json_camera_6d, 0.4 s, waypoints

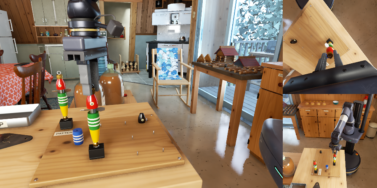R -123 -14 441, 0 95 31, -24 30 -92, 25. Camera 320, 0 -95 -31
{"arm": {"position": [-0.123, -0.014, 0.441], "rotation": [0.971, 0.069, -0.227, -0.237, 0.301, -0.924], "gripper": 0.025}}

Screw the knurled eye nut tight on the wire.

{"arm": {"position": [-0.123, -0.014, 0.441], "rotation": [0.971, 0.070, -0.229, -0.239, 0.301, -0.923], "gripper": 0.000}}
